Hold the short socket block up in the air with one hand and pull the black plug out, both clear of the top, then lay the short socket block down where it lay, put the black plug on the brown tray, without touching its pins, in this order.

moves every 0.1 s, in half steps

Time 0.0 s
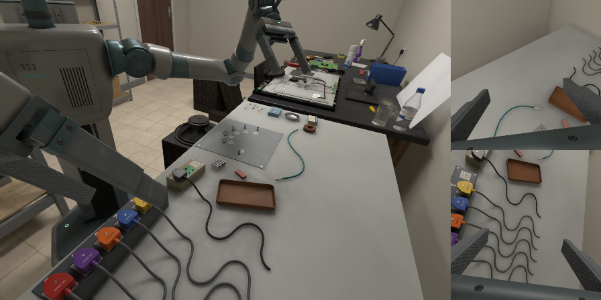C535 R464556305551581529585459467128e378559318 L549545429537562431417489446128e506572520

R496498502 L496498502
R496494502 L496492502
R496482502e503482501 L496482502e500484500
R496466502e503466501 L496464502e500466500
R496446502e503448501 L496446500e500450500
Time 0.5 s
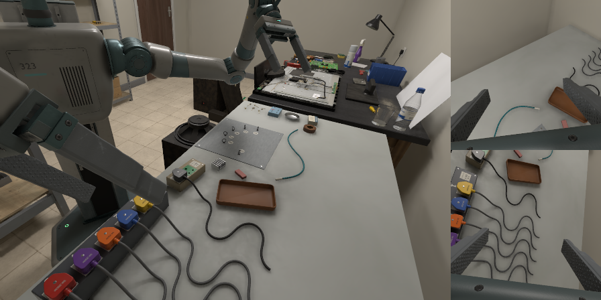C535 R464554305550581529585459466128e378558318 L549543429537562431417489446128e506570520

R496432502e503432501 L496432500e502434499
R496426502e503426501 L496426500e504430498
R497434499e503432501 L498432501e502436499
R497436499e503436501 L498436501e500438500
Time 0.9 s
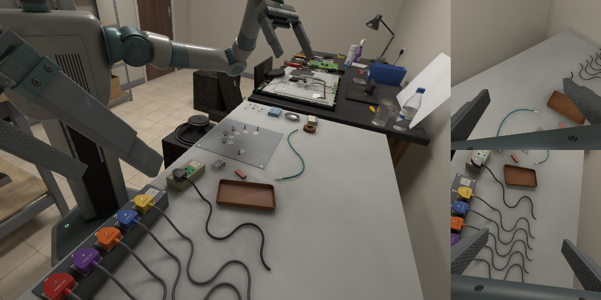C535 R464544305550581529585459467128e378547318 L549533429537562431417489446128e507560520

R498438501e503438501 L498438501e500440500
R496440502e501440502 L496440502e500442500
R496440502e501440502 L496440502e500442500
R496440500e501442502 L496440502e500442500
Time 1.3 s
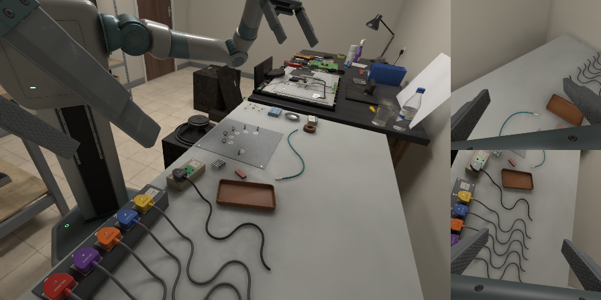C535 R465535305550581529585459467128e378538318 L549524429537562431417489446128e507551520

R496444502e501444502 L496442500e500444500
R496454502e501452502 L496452500e496454502
R496470502 L496468500
hold
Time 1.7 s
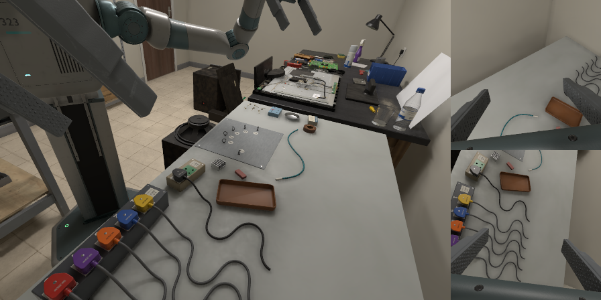C535 R464527305550581529585459467128e378531318 L549516429537562431417489446128e506543520

hold
hold
R508500507502502499500e497496499 L491512495499504498500
R523506515504506498492e497498499 L484534490499510498496
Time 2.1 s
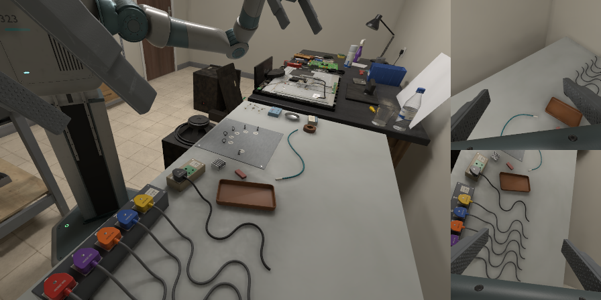C535 R465527305551581529585459466128e378530318 L549516429537562431417489446128e506543520

R544516527508510498500e500496500 L472568480496520497500
R564526536513514498495e504498505 L463596474496530497495
R577534545516518497500e510502506 L453616467496536497500
R583538551518520496494e518512514 L445624465496540495497
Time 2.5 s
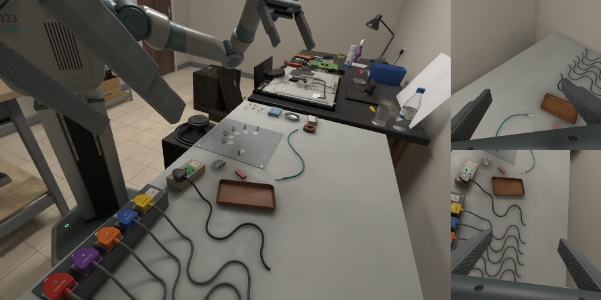C535 R474531310553579530582461459115e378530318 L545529425528561426410490457122e502555521

R579540557518520496500 L438626464496540495500
R574542562518520496493 L431626463494540496497
R570544566518522496500 L427622464494540496500
R565544570520522495494 L421620465494542496497
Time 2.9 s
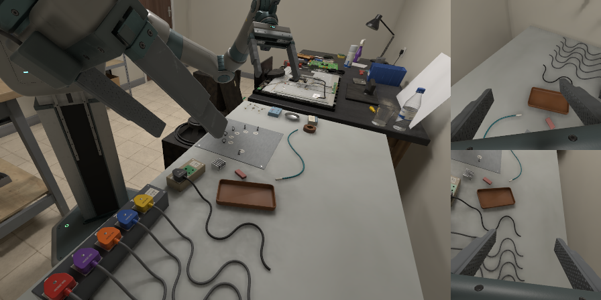C535 R486537319557576531576464446102e381535322 L535549420513558420403491478116e493573520

R561546575520522495500 L417618467496542495500
R554546578521524497493 L411616468496542495500
R547548582521524497500e524574544 L406612468496542497500
R538548586521524497494e520580546 L403608469496542497495
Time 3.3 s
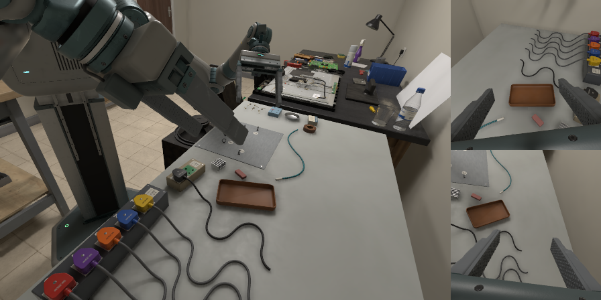C535 R496545331563571532568469433089e385545327 L522568414496556417400493501113e484586519

R530548590520522495500e516586548 L397604470496542497500
R522548591520522495494 L393602472496540495497
R514548593518522496500 L389598474496540495500
R508546594519522498494e498578541 L385594474496540495497
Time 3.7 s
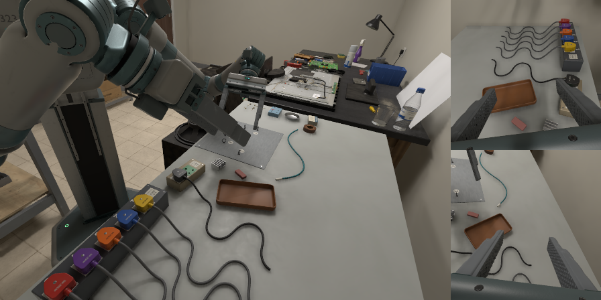C535 R500553345568566531559476423077e387559334 L506585409479555419403496522105e475595518

R501546593519520498500e492574537 L381590475496542495500
R494546594519520498495e484572532 L380586476496540497500
R490544594518518496500e483570533 L379582479496540497500
R486540589516516497500e479562526 L384574481496536497497
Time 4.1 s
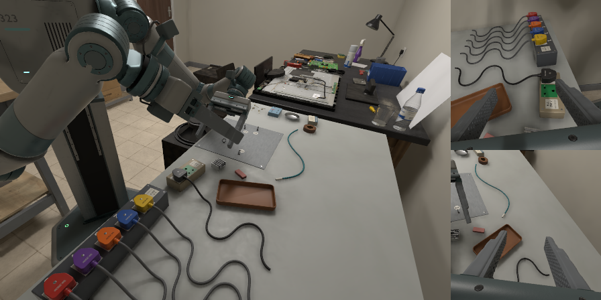C535 R501561359572563529549483414066e385570340 L488599405463553424410498543102e467602516

R485532574514514497500e484548521 L402558485496530497500
R486524554 L427540491496522497500
R491514531506506499500 L457522494
R494506516502502499497 L479510497
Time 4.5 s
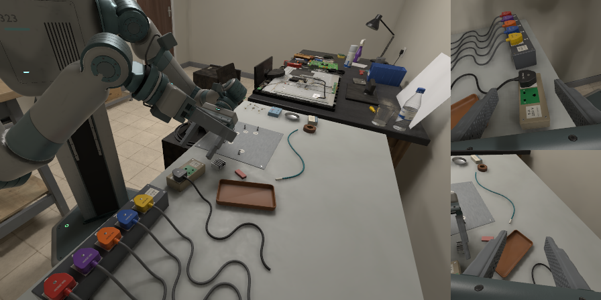C535 R499565369575560528543488411066e382577343 L475607403453553429417500555099e462606515

R496500506502500499497
R497498504500500500497
hold
R496498502500500500500
hold
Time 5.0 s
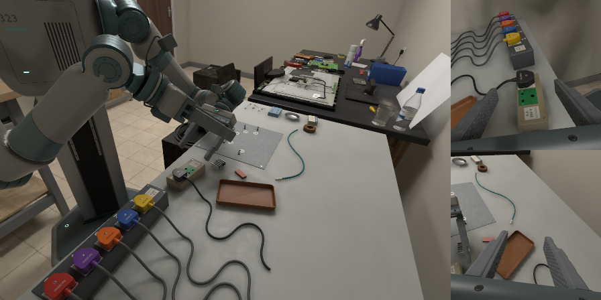C535 R499566370575560528543488410063e382578343 L475607403453553429417500556099e462606515

hold
hold
hold
R496496500 L496496502
R494496501
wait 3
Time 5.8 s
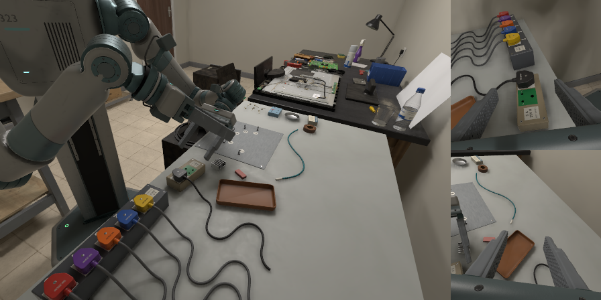C535 R499566369575560528543488410063e382578343 L474607403453553429417500556099e462606515

hold
L488512490500500500495
L479530479500500500483
L462560458
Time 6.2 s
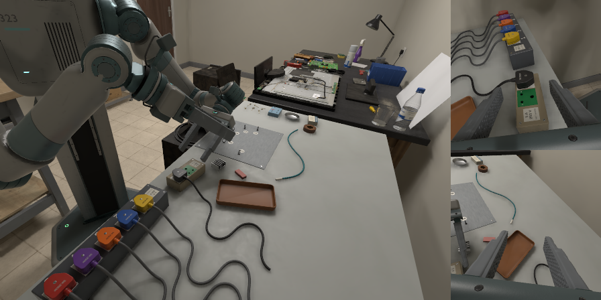C535 R499566370575560528543488410063e382578343 L473610401453553429417500556082e461607514

L451580441502500499492
L444588431
L445578429502500499497
L454558442
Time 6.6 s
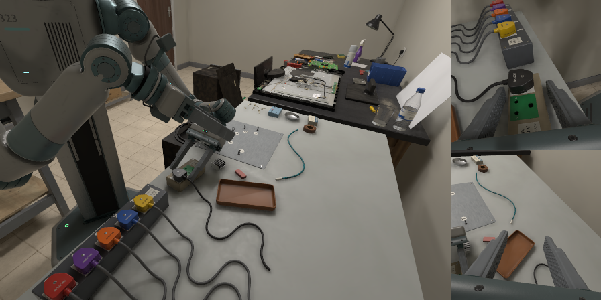C535 R499566369575560528543488410063e382578343 L465623391452553430417500556071e455613508

L466538457e475526463
L479520475
hold
hold
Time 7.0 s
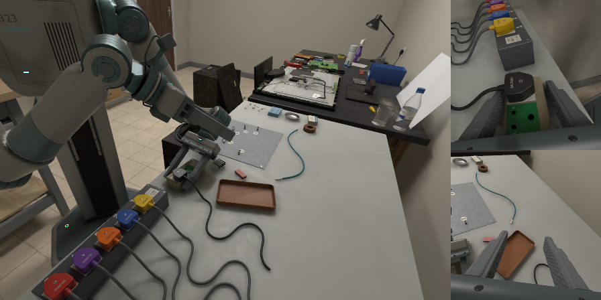C535 R499566370575560528543488410063e382578343 L462627387452553430417500556071e452616503

L497500499500500500460
L498500501500500500460
L496500502500500500460
L498500501500500500490
L498500501500500500490
L498500501500500500490
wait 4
R500500504502502499500 L503486501499494498500
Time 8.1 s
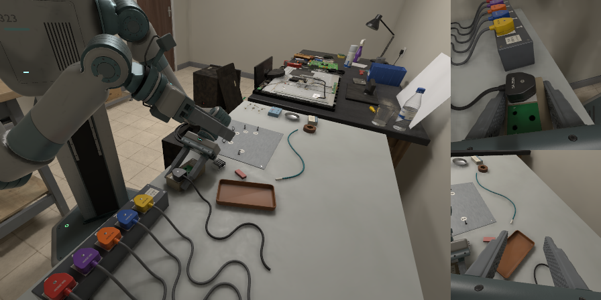C535 R499566370575560528543488410063e382578343 L462627387452553430417500556060e452616503

R503504512 L512472501501486497500
R508508521504504500500e500504504 L527446500501474497500
R510512531506506499500e500500500 L542428500500464496500
R515516535508510498500e500506504 L563424501500458496500
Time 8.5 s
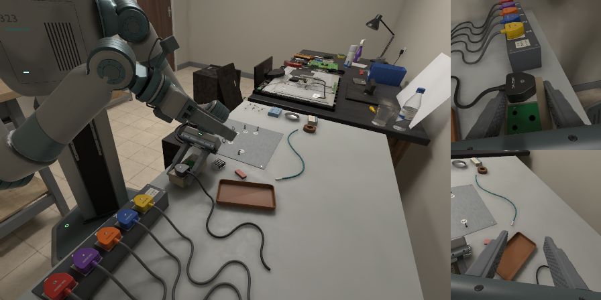C535 R500567372576559528541490409063e382578344 L466621387461554425412500547060e451616504

R516520537508510498500e503512514 L582428500500454496500
R517522539510510497500e503510514 L601438502500452496500
R517520540510510497500e502506508 L613442503500452496500
R517522539508510498500e502506508 L617446503500452496500
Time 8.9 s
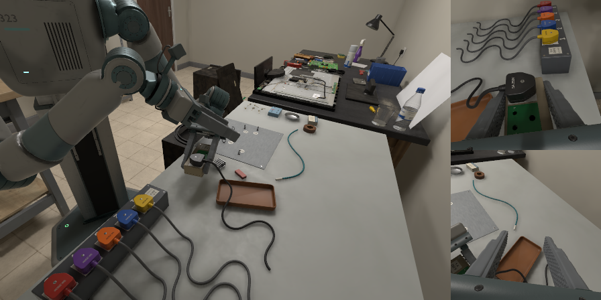C535 R503571378578557526536494407063e382580345 L480611387482555419403502523060e452616504

R515520540508510498500e503502505 L618448505500452496500
R515520540508508498500e504500505 L618448505500452496500
R516520541510508497500e504502509 L619448507500452496500
R517520539510508497500e505500506 L614450507500452496500
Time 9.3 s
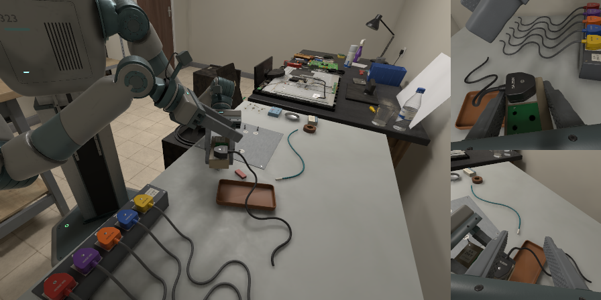C535 R506574384579556525531498405063e383580346 L499603387504555417400504498060e456616499

R516518537508510498500e506496504 L610452507500454496500
R512514530506508499500e505496502 L588460506500462496500
R506510522 L565470506501472497500
R502504513504502498500 L538480504
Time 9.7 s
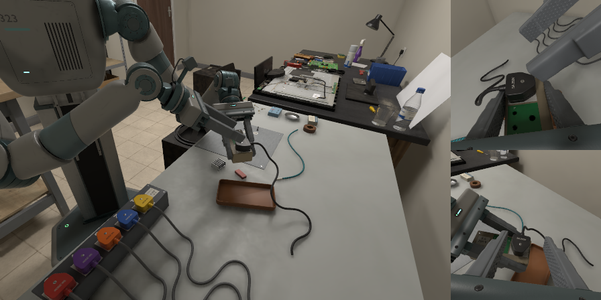C535 R509577389581554523527502404063e383580347 L514597388522555420403506477060e461615494

hold
hold
hold
R498498501
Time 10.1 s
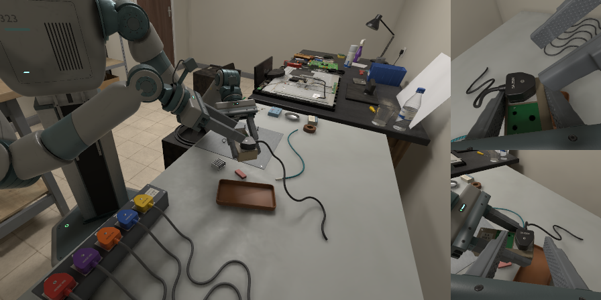C535 R509577389581554524526502404063e383580347 L517596388525555421404506474060e462615493

hold
hold
R504504503
R512510505500500500492
